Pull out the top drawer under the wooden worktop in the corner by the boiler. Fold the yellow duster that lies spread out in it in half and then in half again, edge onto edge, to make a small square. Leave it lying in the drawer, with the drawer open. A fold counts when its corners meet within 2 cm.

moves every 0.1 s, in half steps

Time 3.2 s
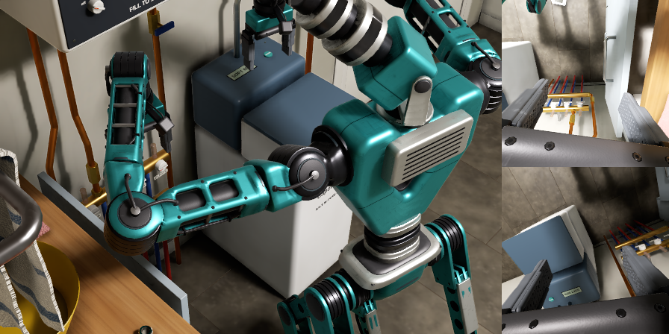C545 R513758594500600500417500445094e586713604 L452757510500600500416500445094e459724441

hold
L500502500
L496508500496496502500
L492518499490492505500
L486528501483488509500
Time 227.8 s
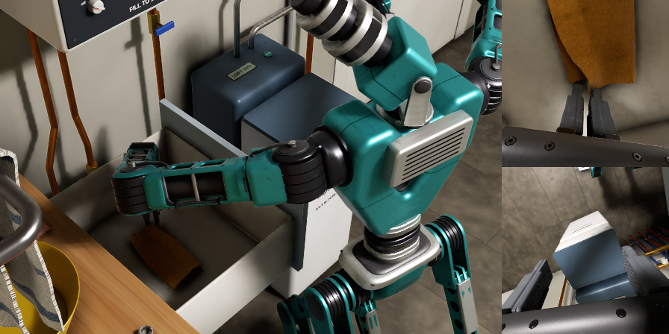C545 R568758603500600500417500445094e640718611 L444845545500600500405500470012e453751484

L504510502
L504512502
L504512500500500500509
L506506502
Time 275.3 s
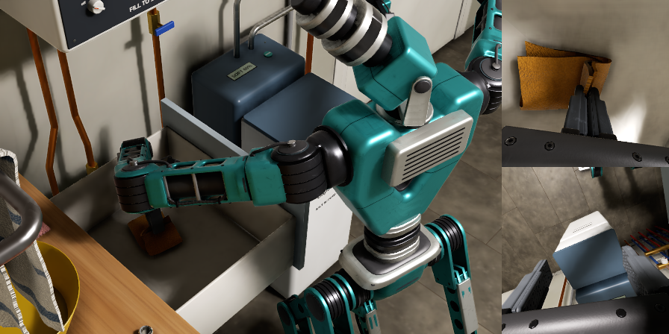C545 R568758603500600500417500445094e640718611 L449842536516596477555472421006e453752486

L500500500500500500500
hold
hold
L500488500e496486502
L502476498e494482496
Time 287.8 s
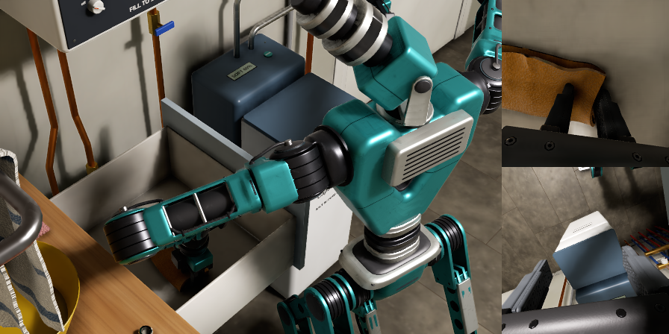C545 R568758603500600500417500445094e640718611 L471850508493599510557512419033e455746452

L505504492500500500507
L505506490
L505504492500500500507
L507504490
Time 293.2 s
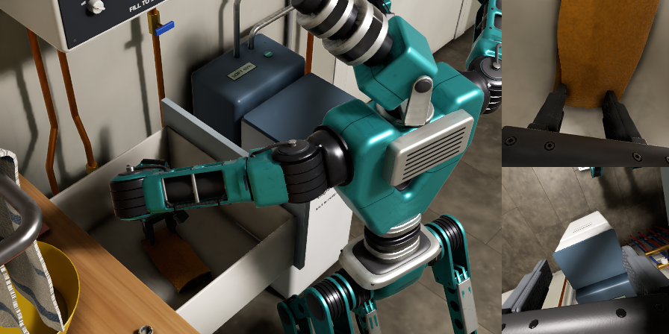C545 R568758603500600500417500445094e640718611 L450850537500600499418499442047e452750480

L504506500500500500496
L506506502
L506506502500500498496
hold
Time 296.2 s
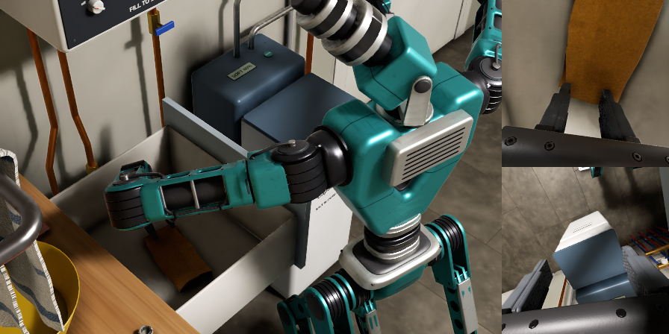C545 R568758603500600500417500445094e640718611 L452844538515598511422518440041e452747472

L505474488489470511504
L505478486491466507500
L507482486491466507503
L507484488492466505500
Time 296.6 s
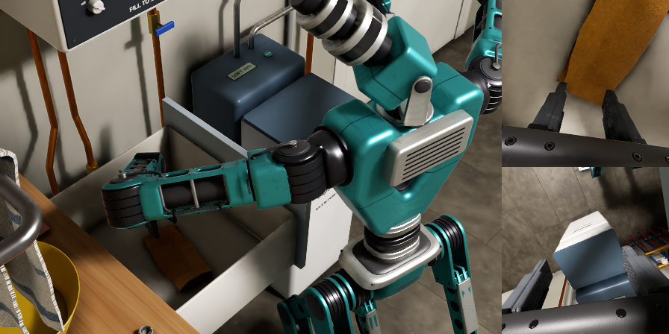C545 R568758603500600500417500445094e640718611 L453839535506600506436509424048e451744470

L507486488494466504503
L509488489496466504500
L509488491496464502505
L509490491496464500500e498488498
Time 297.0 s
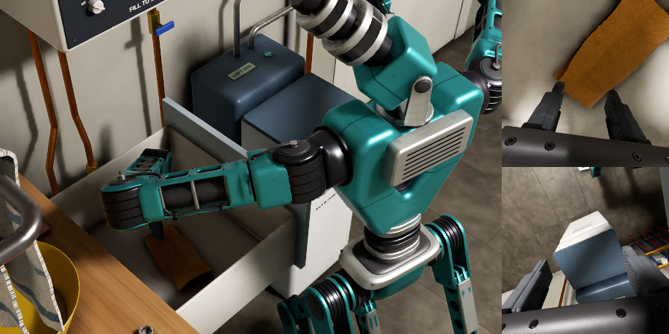C545 R568758603500600500417500445094e640718611 L455835533501600502461503408056e451743468

L509492491496466500506e498488498
L509492493498466502500e501498492
L511492491498464502504e501498490
L509492491498464500500
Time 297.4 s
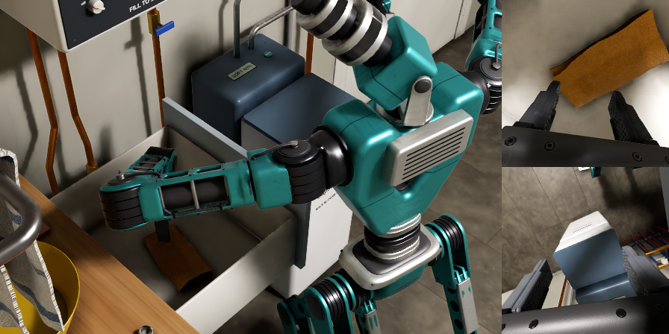C545 R568758603500600500417500445094e640718611 L457834531500600501488501401066e451741467

L509494493500466500505
L511496493500466500500
L511494493500464500504
L509494493500464500500
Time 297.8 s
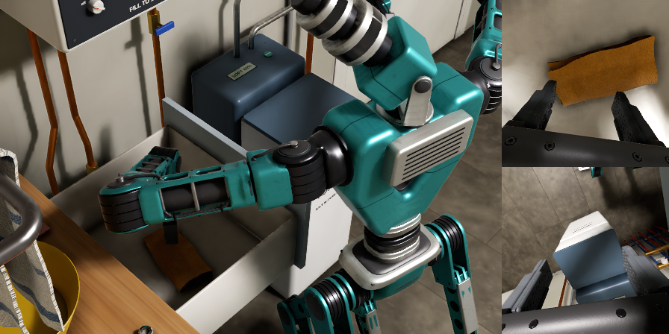C545 R568758603500600500417500445094e640718611 L459832529500600500515500401075e451741465

L511496491500466500505
L511496491500466500500
L509494493500466500504
L508494495500466500500
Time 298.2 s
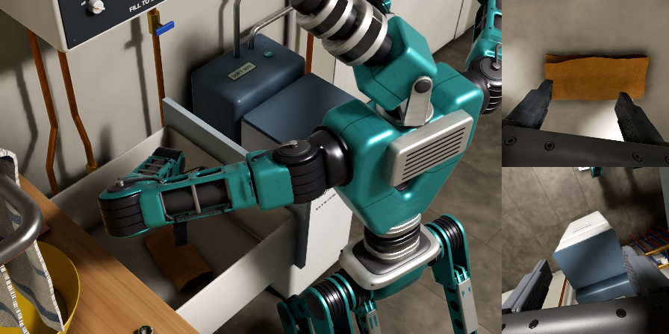C545 R568758603500600500417500445094e640718611 L461831527500600500538500407084e452741463

L508496495500468498500
L506496494500476498500
L504498496500486500500
hold
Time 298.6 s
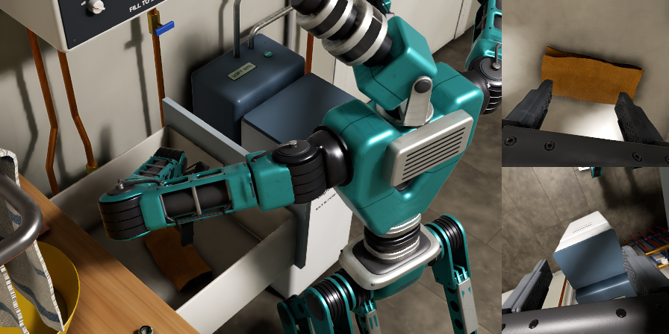C545 R568758603500600500417500445094e640718611 L463830526500600501557500418084e452741461

hold
L500500500500500500500
hold
L500500498500500500497
L503506490
L506516476502500502487
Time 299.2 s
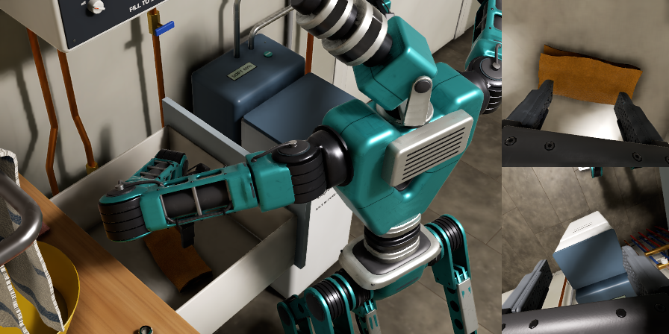C545 R568758603500600500417500445094e640718611 L463831524500600501558501418078e452741461

L511530455508502505500
L514540437510502507487
L517546431510502507500
L517544433510502507494
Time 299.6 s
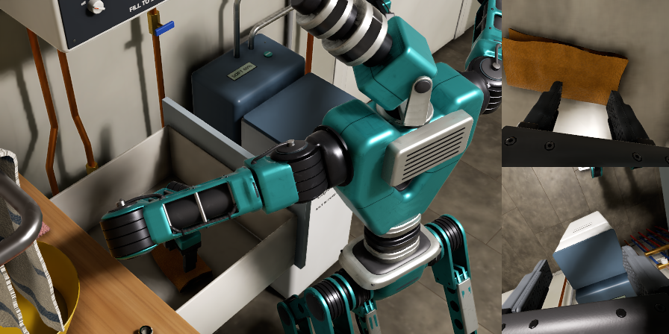C545 R568758603500600500417500445094e640718611 L466840511495600508556509418056e455741451

L514532449
L508520470504500502500
L503510486
hold
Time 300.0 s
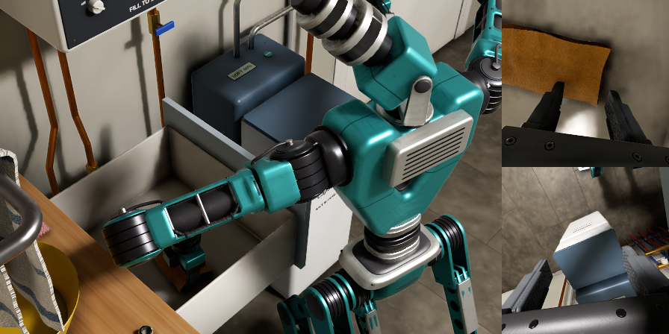C545 R568758603500600500417500445094e640718611 L468844505494599510556512418056e457740446

hold
hold
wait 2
L500510500
L500522500
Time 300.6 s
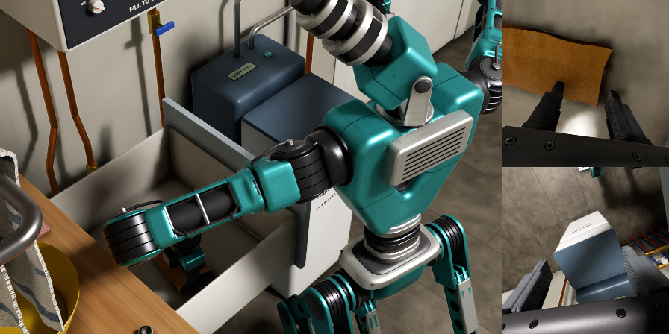C545 R568758603500600500417500445094e640718611 L468845505494599510556512418056e456741447

L500530500
L500532500500500500494e495514520
L500522504e495510522
L498510506
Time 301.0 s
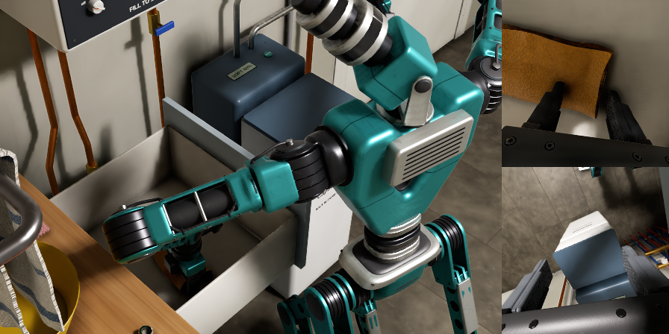C545 R568758603500600500417500445094e640718611 L468850505494599510556512418056e455743450

L496508506
hold
hold
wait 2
L494506506502500500497
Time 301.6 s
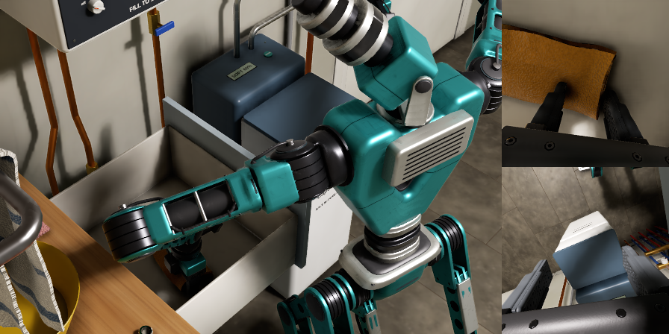C545 R568758603500600500417500445094e640718611 L468851505494599509556511418051e455743451

L491506507500500500500
L491506507
L494504506498500498497
L494504506492500495500
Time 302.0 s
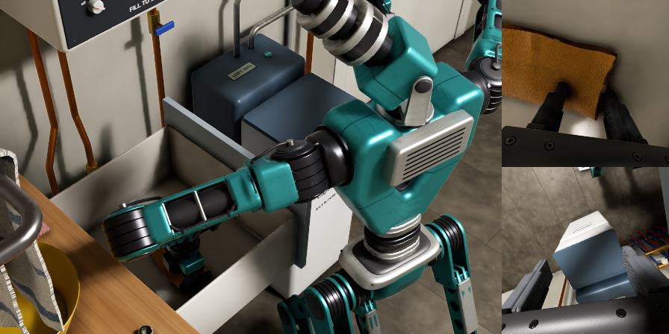C545 R568758603500600500417500445094e640718611 L467851506495599509556510418050e455744452

L496502504486500493500
L498502502485500491497
L498502502485502489500
L500502502485502487497
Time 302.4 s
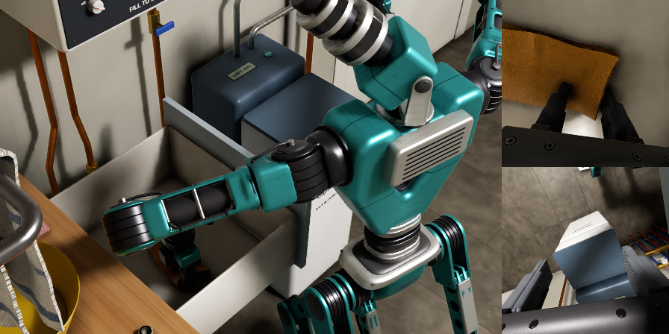C545 R568758603500600500417500445094e640718611 L467850507500600500557500418044e454744456

L498502502485500489500
L500504502483500489497
L500504502483500489500
L500504500487500489497
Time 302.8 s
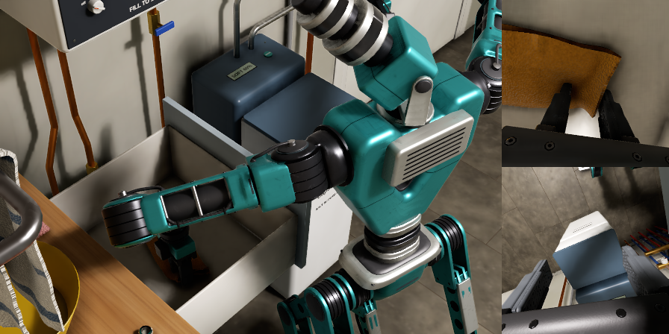C545 R568758603500600500417500445094e640718611 L466849507509599487556485418038e453745461

L500506500489500491500
L502506498492500495497
hold
L504508496498500498497
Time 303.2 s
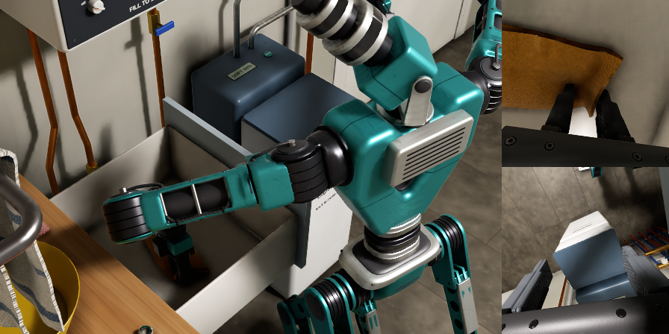C545 R568758603500600500417500445094e640718611 L466849508512598483555480419032e452746463

hold
hold
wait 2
L500500500500500500500
hold
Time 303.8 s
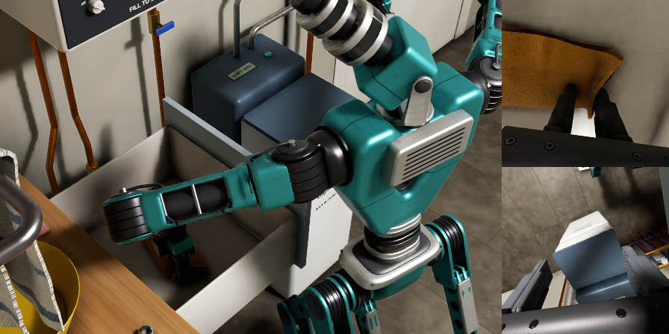C545 R568758603500600500417500445094e640718611 L466849508511598484556480419028e453746463

hold
hold
hold
L500504500496500498500
L500504500492500493497
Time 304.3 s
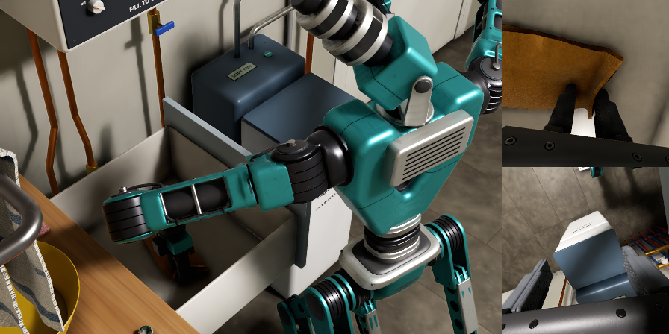C545 R568758603500600500417500445094e640718611 L465849508512598482555478420028e452746463

L500502500489502491500
L500504500485502489500
L502506498485500491497
L500506500490500493500
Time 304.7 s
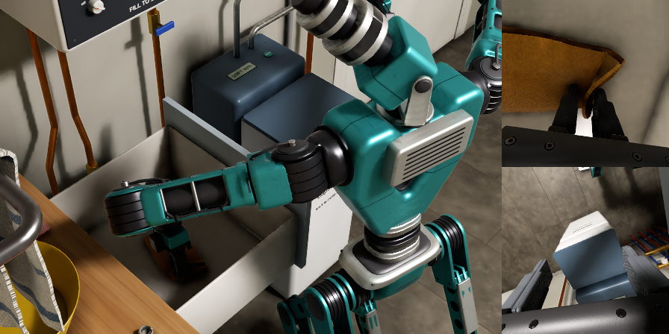C545 R568758603500600500417500445094e640718611 L465849509518595474554468422022e452748468

L500504500496500496497
L498504502
L498504502500502500497
L498504504
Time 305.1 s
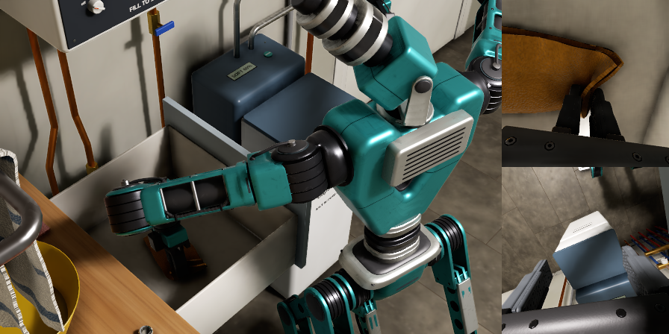C545 R568758603500600500417500445094e640718611 L465848509519594473553467422017e452748469

L498504502498500500497
L498504502
L498504502500500500497
hold
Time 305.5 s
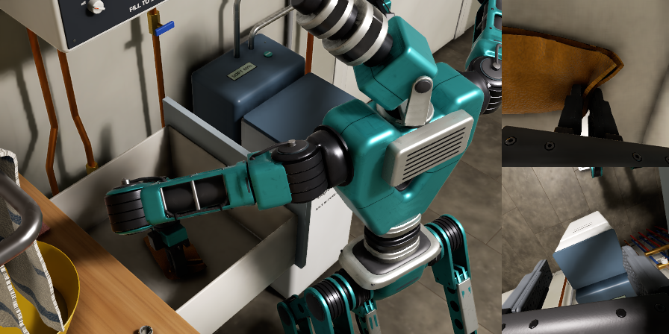C545 R568758603500600500417500445094e640718611 L465848510519594472553466422014e452748470

hold
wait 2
L498496502
L498484504
L496476504502500500497
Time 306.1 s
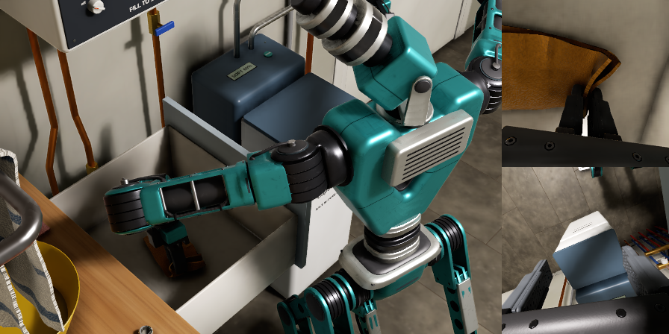C545 R568758603500600500417500445094e640718611 L464847510519594472553466422013e452748469

L496472504
L495470508500500500497
L493470512498500500500
L491470511496500498497
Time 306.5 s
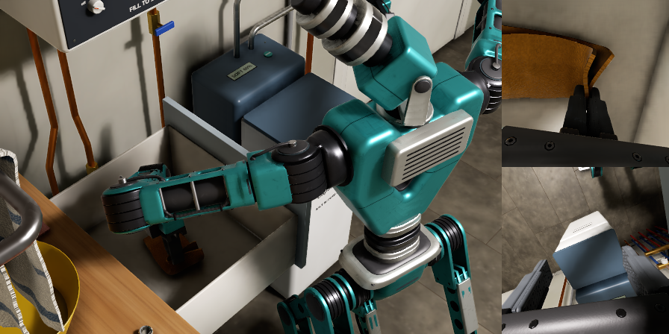C545 R568758603500600500417500445094e640718611 L463839512519594471553465422006e452745468

L491468515494500496500
L489468517494500496500
L489468517494500496500
L491472515494500498500
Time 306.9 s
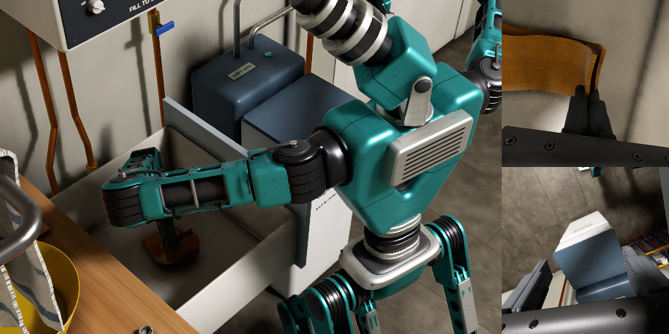C545 R568758603500600500417500445094e640718611 L461833515522592468552461424005e451744470

L493478512496500498507
L496488506498500498500
hold
L500500500498500500507
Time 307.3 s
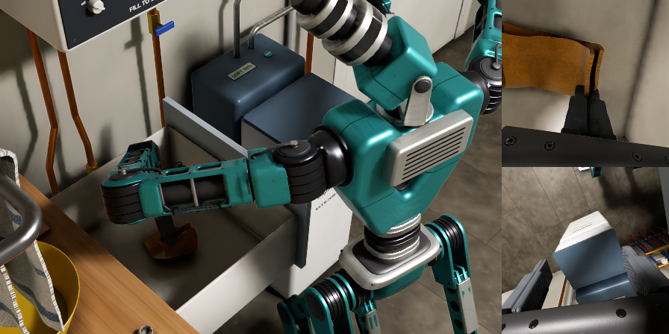C545 R568758603500600500417500445094e640718611 L460830517523591466551459424006e451743472

hold
hold
hold
L493500508498500498500e499496514
L489500517
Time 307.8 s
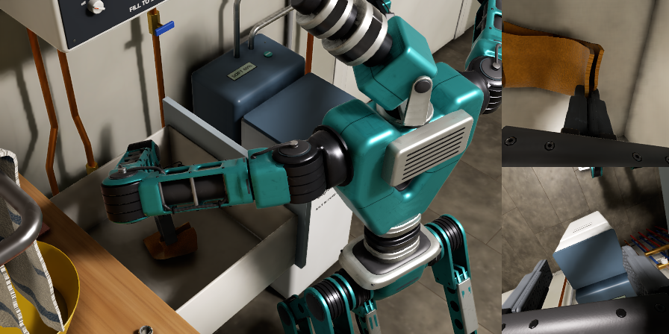C545 R568758603500600500417500445094e640718611 L459830518524591465551458425006e451743473

L484500525496500498500
L482500527494500496500
L482504527494500496500
L482508525496500498500
